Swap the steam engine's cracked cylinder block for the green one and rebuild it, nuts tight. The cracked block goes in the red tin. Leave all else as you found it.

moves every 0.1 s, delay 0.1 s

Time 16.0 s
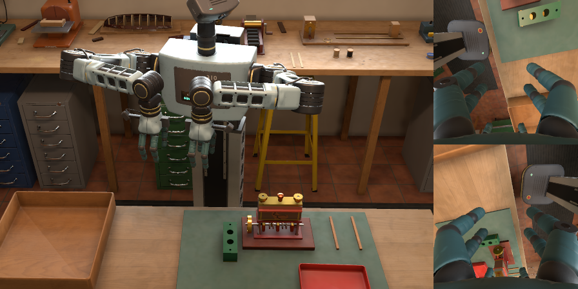C535 R462723553500600500520500598059t519462631i519537631m481537631r481462631e404674593 L500723545500600500480500402060t519538631i519462631m481462631r481538631e579677558

B515564536
B514560535
B514556532
B513549528
B511542524
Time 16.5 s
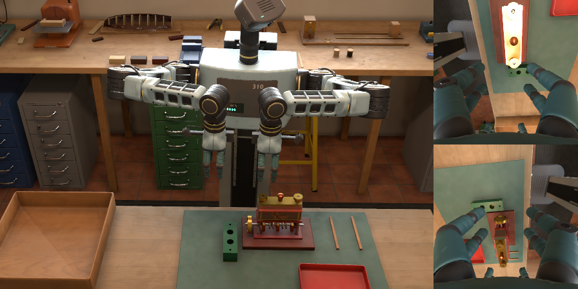C535 R507722535500600500508500600059t519462631i519537631m481537631r481462631e441674568 L545723533500600500493500400060t519538631i519462631m481462631r481538631e620677555

B509534519
B507525514
B504515509
hold
hold
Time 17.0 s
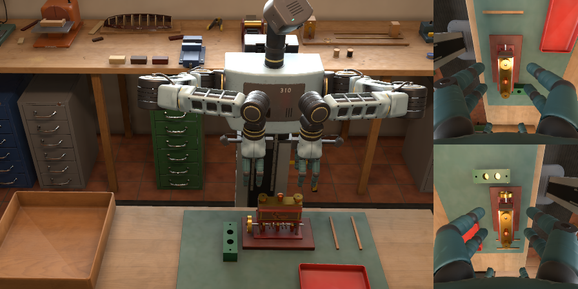C535 R526723529500600500502500600059t519462631i519537631m481537631r481462631e456674560 L565723528500600500498500400060t519538631i519462631m481462631r481538631e635677555

hold
hold
hold
hold
hold
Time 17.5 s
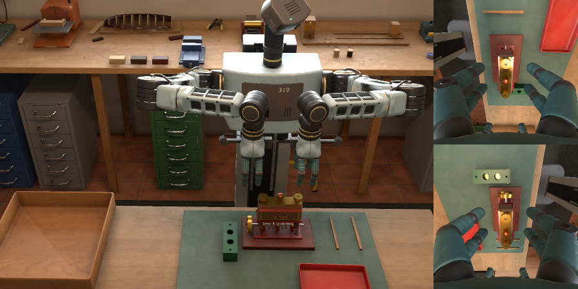C535 R525723529500600500502500600059t519462631i519537631m481537631r481462631e456674560 L563723529500600500498500400060t519538631i519462631m481462631r481538631e634677555

hold
hold
hold
hold
hold
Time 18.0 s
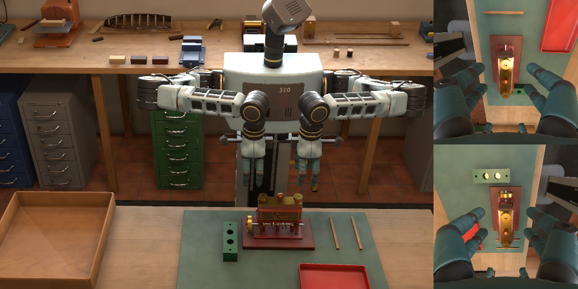C535 R525723529500600500502500600059t519462631i519537631m481537631r481462631e456674560 L564723529500600500498500400060t519538631i519462631m481462631r481538631e634677555

R500502501 L500502501
R500509501e501510499 L500509501e499510499
R500516501e501518499 L500516501e499518500
R500520501e501522500 L500520501e499522500
R500515501e501517500 L500515501e499517500
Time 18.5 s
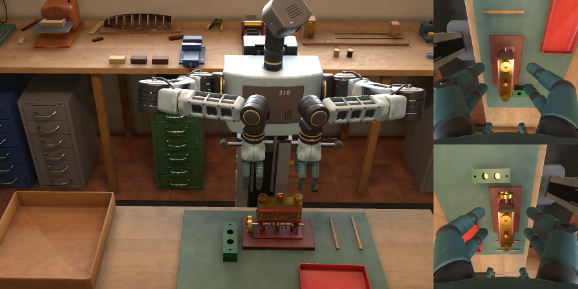C535 R525728529500600500502500600059t519462631i519537631m481537631r481462631e456679560 L564728529500600500498500400060t519538631i519462631m481462631r481538631e634682555

L500508502
R500502502 L500502502
hold
hold
hold
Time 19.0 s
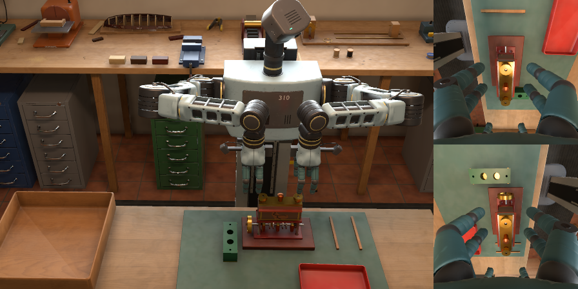C535 R525730530500600500502500600059t519462631i519537631m481537631r481462631e456681560 L564730529500600500498500400060t519538631i519462631m481462631r481538631e634684555

R502502502500506500500t500502500i500498500m500498500r500502500 L501502500500506500500t500498500i500502500m500502500r500498500
R504505503500513500500t500512500i500488500m500488500r500512500 L501505499500513500500t500488500i500512500m500512500r500488500
R507509505500525500500 L502509497500525500500
R510512506500535500500t500511500i500489500m500489500r500512500 L502512496500535500500t500489500i500512500m500512500r500488500
R511515508500546500500t500512496i500481495m500481495r500519495 L501515494499546500500t500488497i500518496m500518496r500482496
